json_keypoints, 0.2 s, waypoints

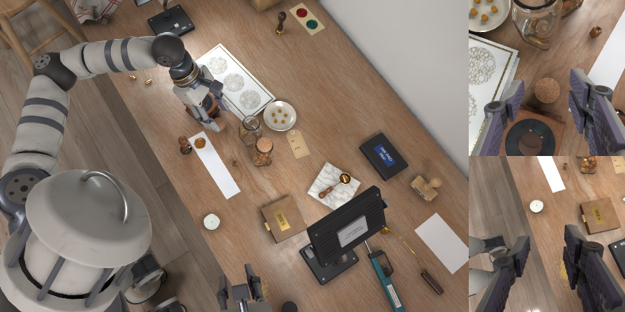R 302 -114 972, 20 56 -81, 94 -34 0, 38. L 472 253 828, 23 -39 -89, -87 -50 0, 50. Camera 291 -118 1707, 17 27 -95, 85 -53 0
{"right": {"points": [278.4, -180.9, 1068.7, 275.1, -104.4, 971.9, 329.6, -124.3, 971.7]}, "left": {"points": [444.8, 300.7, 934.6, 441.5, 236.0, 827.7, 502.3, 270.7, 827.7]}}

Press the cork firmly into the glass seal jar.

{"right": {"points": [278.5, -180.8, 1068.5, 275.3, -104.2, 971.7, 329.7, -124.1, 971.6]}, "left": {"points": [445.4, 297.7, 917.5, 442.0, 232.9, 810.6, 502.8, 267.7, 810.5]}}
